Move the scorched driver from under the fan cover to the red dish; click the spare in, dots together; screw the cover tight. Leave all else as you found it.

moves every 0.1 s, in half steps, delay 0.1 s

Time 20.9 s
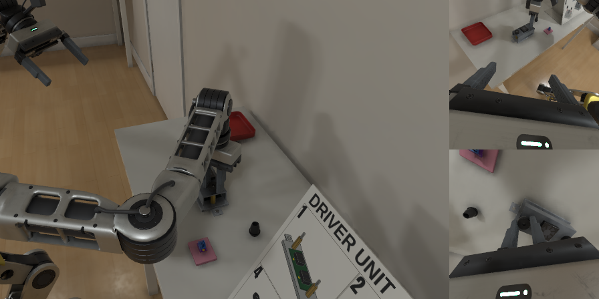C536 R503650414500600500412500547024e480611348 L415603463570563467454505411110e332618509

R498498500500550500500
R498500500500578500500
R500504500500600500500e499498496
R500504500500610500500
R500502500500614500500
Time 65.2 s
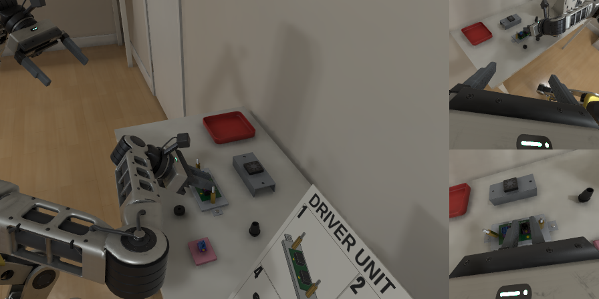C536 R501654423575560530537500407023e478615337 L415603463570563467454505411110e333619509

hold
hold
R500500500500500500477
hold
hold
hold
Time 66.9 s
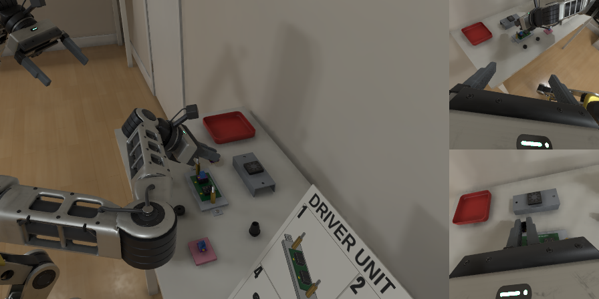C536 R505644440571560536546500411011e480613348 L415603463570563467454505411110e333619509

R518492604500484500500
R518496604502484500500
R516500605502486500500
R516504603502486500500
R516508603500484498500
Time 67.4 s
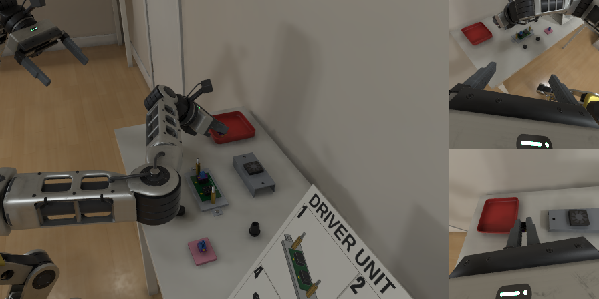C536 R510643468565560545557500418011e479613369 L415603463570563467454505411110e333619509

R518512600500484498500
R517518598502486500500
R515526583502488500500
R510530557500490500500
R505526530500494500500
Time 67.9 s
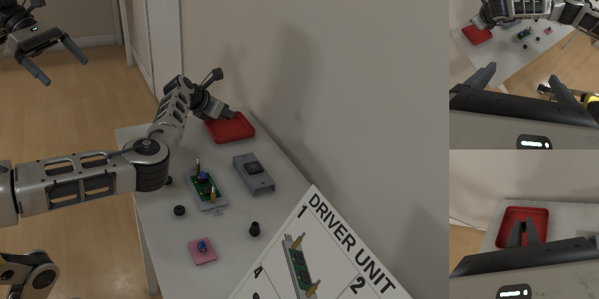C536 R514647493559560553567500426011e472614390 L415603463570563467454505411110e333619509

R502514510
hold
hold
R502514500
R502526500
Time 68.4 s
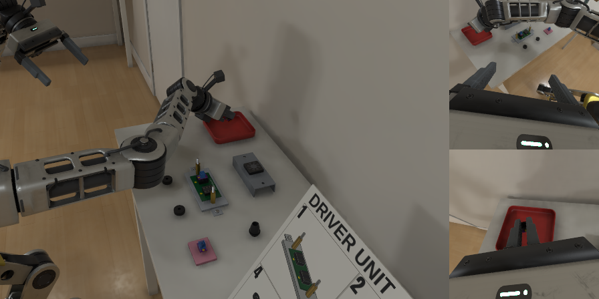C536 R514650495559560554568500427011e470616394 L415603463570563467454505411110e333619509

R500532500
R500528500
R500524500
R500518500
R500512500
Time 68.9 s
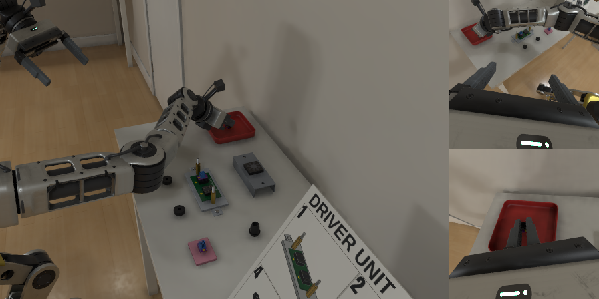C536 R514657495559560554568500427011e469619394 L415603463570563467454505411110e333619509

hold
hold
R500502500500500500515
hold
hold
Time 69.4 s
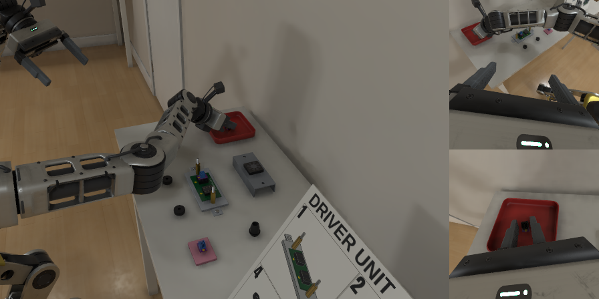C536 R514658495559560554568500427026e469620394 L415603463570563467454505411110e333619509

hold
R500488500
R500468500e506476497
R497452484492496499500
R495448458479490498500
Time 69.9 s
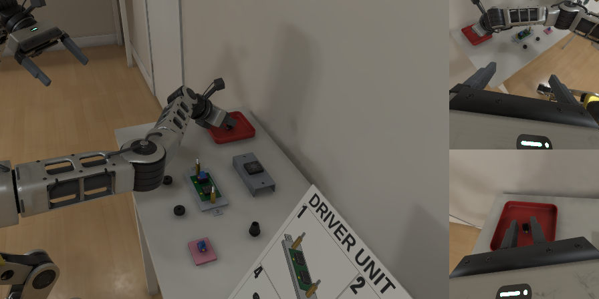C536 R514653495559560554568499427026e469618394 L415603463570563467454505411110e333619509

R491454435471486497500
R488464419467486498500
R488476409465484500500
R487482405466482502500
R487486403466480502500
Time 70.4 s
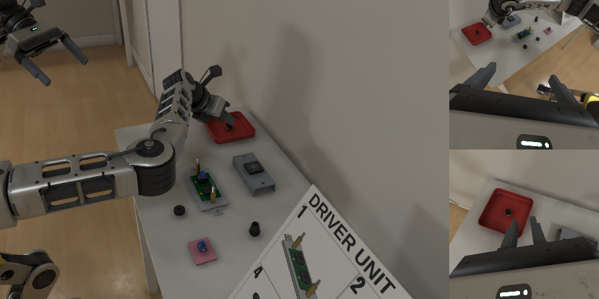C536 R511644475553573543577480439026e476608381 L415603463570563467454505411110e333619509

R487490401466480504500
R486494399468480506500
R487494401468478506500
R486494399469476508500
R486496399471476509500
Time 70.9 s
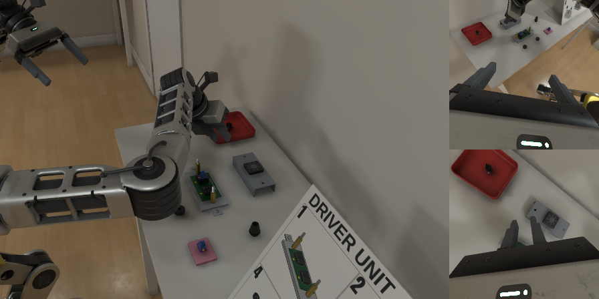C536 R508641449544585530587468463026e480603363 L415603463570563467454505411110e333619509

R486498397473476511500
R486502399473474511500
R486502397474472513500
R486504397476472514500
R486506397478472514500
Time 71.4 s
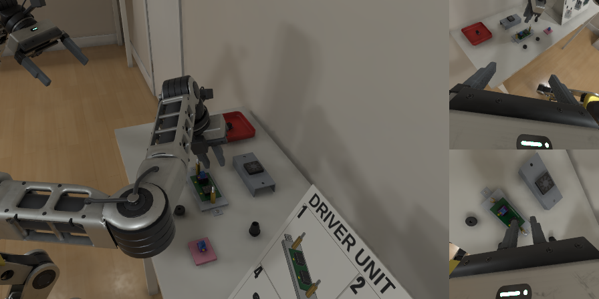C536 R504641422529594517596472493026e480602344 L415603463570563467454505411110e333619509

R486508397478472516500
R486510397481472518500
R486514397483472517500
R486520397483470517500
R485528401485470519500
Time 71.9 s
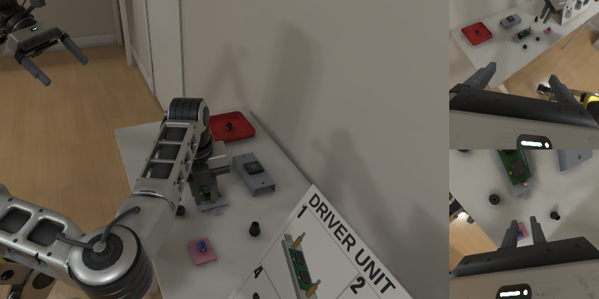C536 R500644394512599506597487522026e474603325 L415603463570563467454505411110e333619509

R488534421489476518500
R493538450492482514500
R498530476495490509500
R501514492
R500504498500500500500
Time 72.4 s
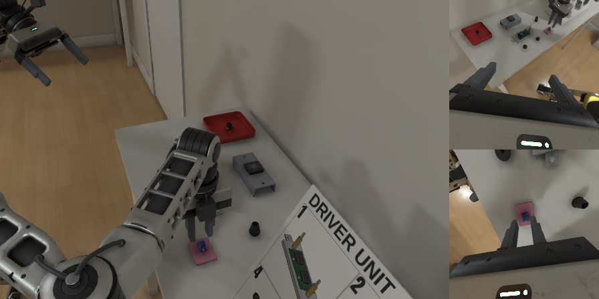C536 R498652379500600500592500539026e468606314 L415603463570563467454505411110e333619509

hold
hold
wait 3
R504508499500506500500
R506518497500510500500
R506522497500508500500
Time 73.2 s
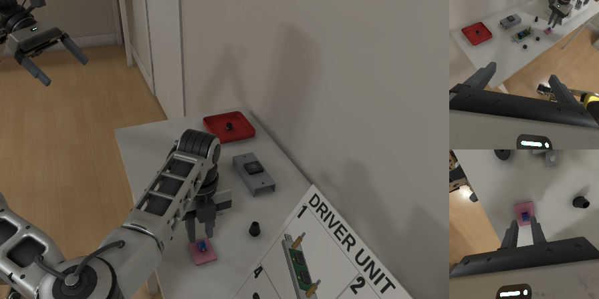C536 R498652379500600500593500537026e468606314 L415603463570563467454505411110e333619509

R502522500500504500500
R500520500
R500518500
R500512500
hold
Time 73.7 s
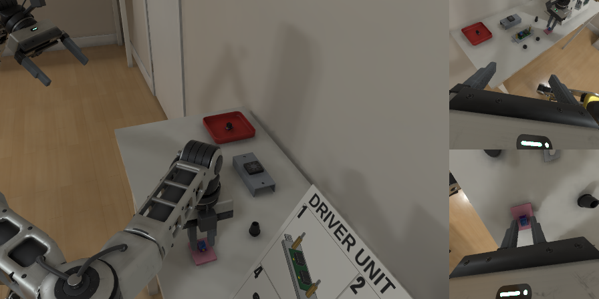C536 R498658379500600500594500534026e468607314 L415603463570563467454505411110e333619509

hold
hold
R500500500500500500474
hold
hold
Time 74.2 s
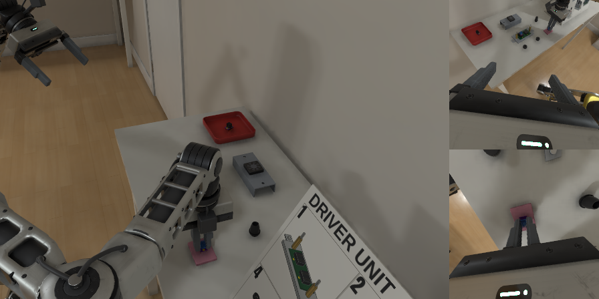C536 R498659379500600500594500534011e468607314 L415603463570563467454505411110e333619509

hold
R500490500500504500500
R500472500500510500500
R501458506500520500500
R500454512500530500500
R500456520500536500500e511486518 Le500500500
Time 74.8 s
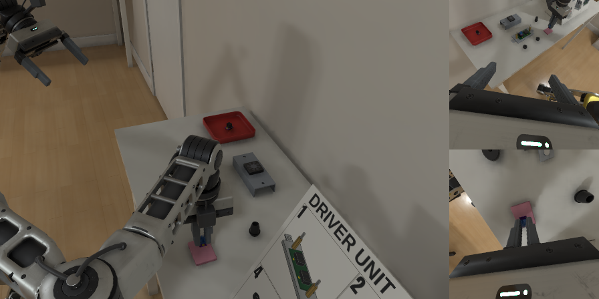C536 R499653379500600500597500526011e468606314 L415603463570563467454505411110e333619509

R501460526500538500500
R502464534500538500500
R501472540500538500500
R502476544500538500500
R502480546500538500500
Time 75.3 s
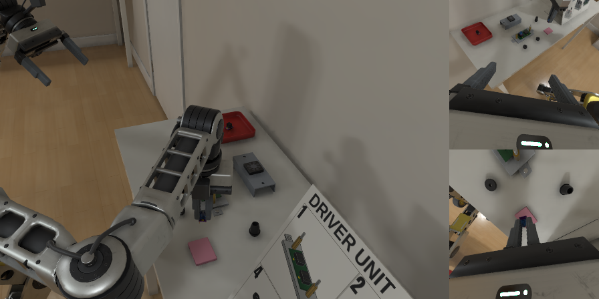C536 R499643387500600500600500492011e472603322 L415603463570563467454505411110e333619509

R502486548500538500500
R502490548500538500500
R500494549500538500500
R501496551500538498500
R501500551500538498500
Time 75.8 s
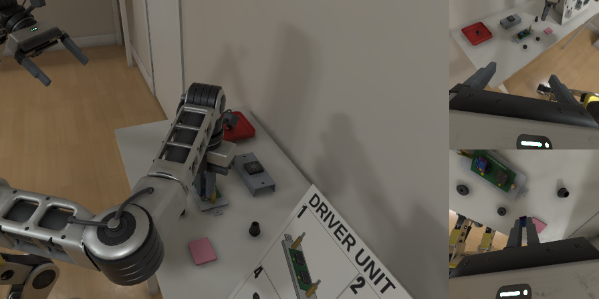C536 R499640400499600500591500457011e477601333 L415603463570563467454505411110e333619509

R503504550500538500500
R502510548502538500500
R502514548502538500500e507496541
R502520544500538500500e505494538
R501524542500538500500e505502540
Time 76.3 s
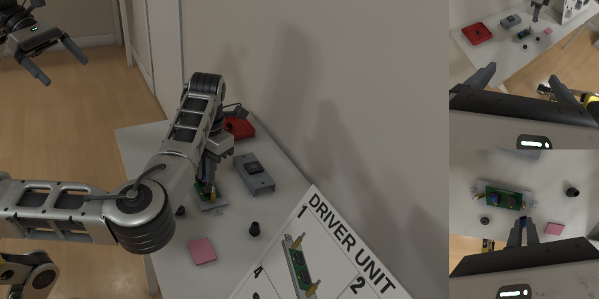C536 R500641413500600500570500429011e480600345 L415603463570563467454505411110e333619509

R500532536500538500500e504510532
R499538529500538500500
R501542518500532498500
R502538510502522498500
R501526504502512500500
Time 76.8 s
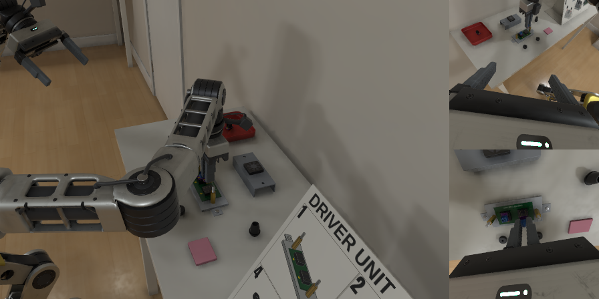C536 R500650422500600499542499409011e481602353 L415603463570563467454505411110e333619509

R498512498
hold
R500500500
hold
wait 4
R500504500
